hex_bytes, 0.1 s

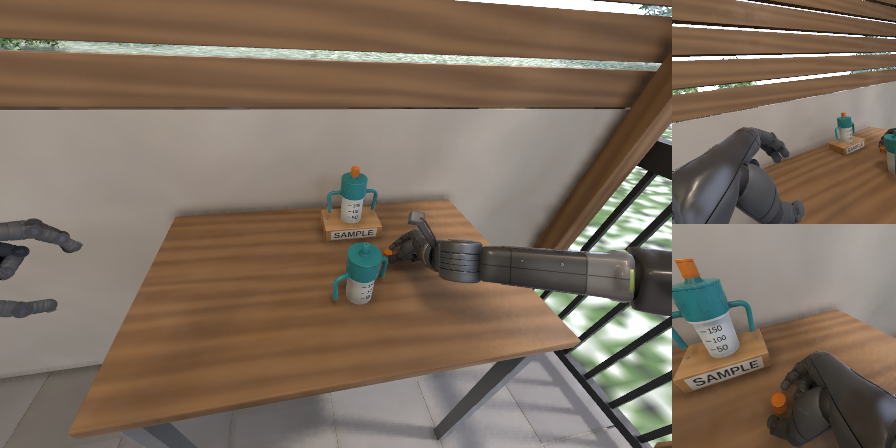R 161 464 479, -57 76 30, 46 0 89, 22, tips 15 21 125, 15 73 125, 6 43 75, -10 40 67, -22 39 60. L -346 271 221, 56 71 43, 1 51 -86, 60, tips 15 -10 124, 24 -84 125, 7 -84 125, -10 -40 66, -21 -39 59. Camera 486, 3 62 79, 100 -5 0

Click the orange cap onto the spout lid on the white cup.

80380380F800800800C35800800800800800800800800800800800800800800800800800800800800800623800800800800800800800800800800800800800800800
